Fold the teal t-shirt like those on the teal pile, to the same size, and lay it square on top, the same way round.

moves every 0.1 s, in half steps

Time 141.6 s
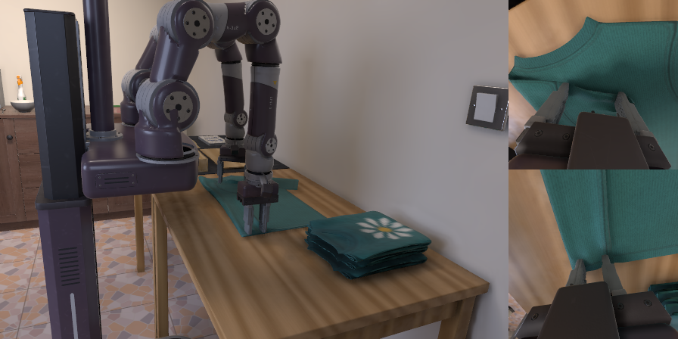C517 R508609478500600500593500537030e499483472 L489610573500600499599499485082e472485564

R500488500 L500486500502502501497
R502476501 L503474499502502501495
R504468502 L505466498
R506466502 L507464499
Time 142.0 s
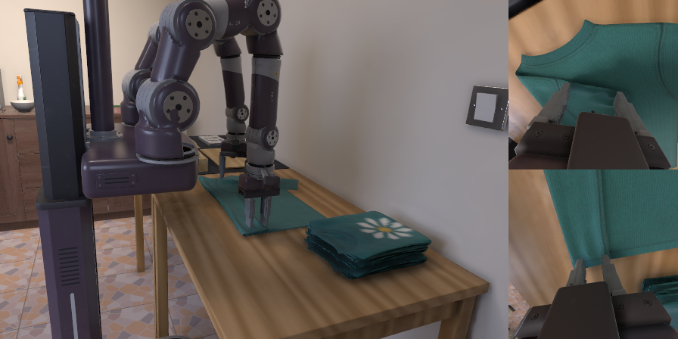C517 R508604478500600500593500537030e500479472 L490604573500600500599500484077e471481562

R511466505 L511466500
R516470509 L517468501500500500493
R521478511 L523476501
R526484511 L527484503
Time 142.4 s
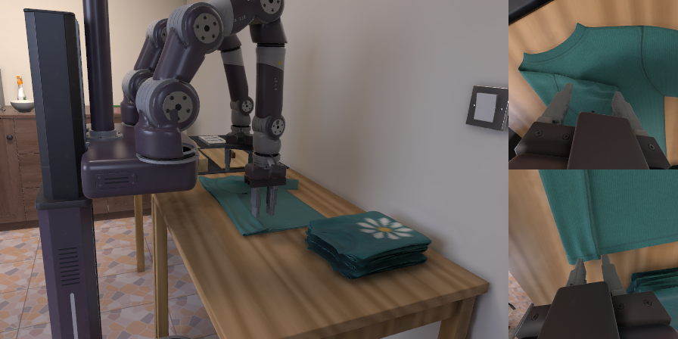C517 R513598480500600500593500537030e501473473 L494598574500600500599500484070e469477560

R535488515 L539488506498500499493
R551490524 L560488508
R567490531 L576488510500500500493
R578490535 L586490512
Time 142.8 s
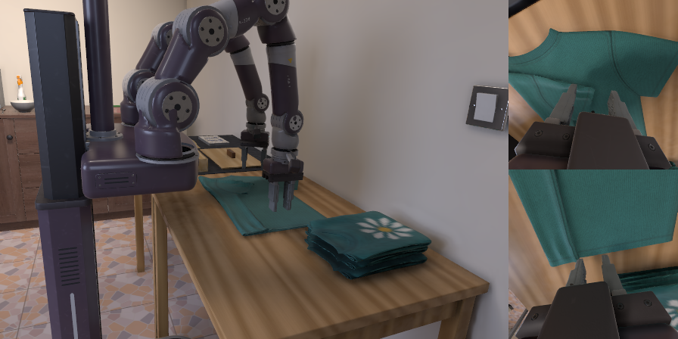C517 R525596486500600500593500537030e504473473 L508596576500600500599500484056e474479559

R578492535 L588492513501500498493
R573496533 L581494513
R566498530 L573498511501500498494
R558502527 L563502511
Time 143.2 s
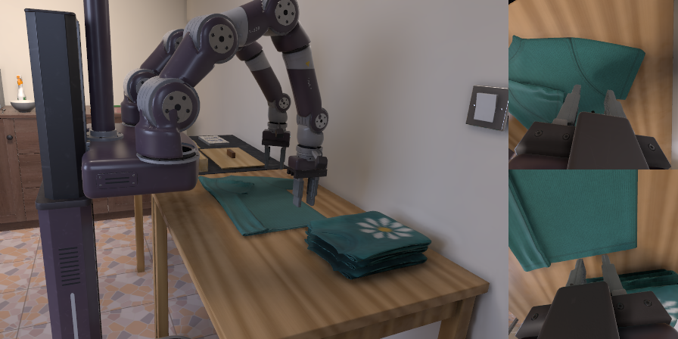C517 R541595494500600500593501537030e509478475 L526595579500600500599500484043e481486559

R551506524 L554504512501500498494
R548508520 L550508510
R542510518 L544512510501500498496
R535512515 L536512508
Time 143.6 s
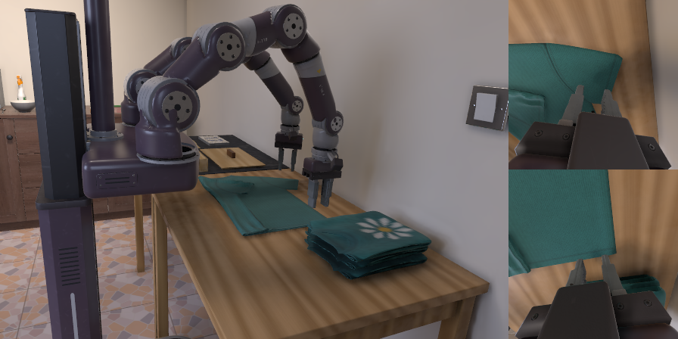C517 R551597498500600500593501537030e514484477 L537598582500600500599500484033e487495560

R531512513 L531512509501500498497
R526512511 L526510506
R518510508 L518508503
L508504501
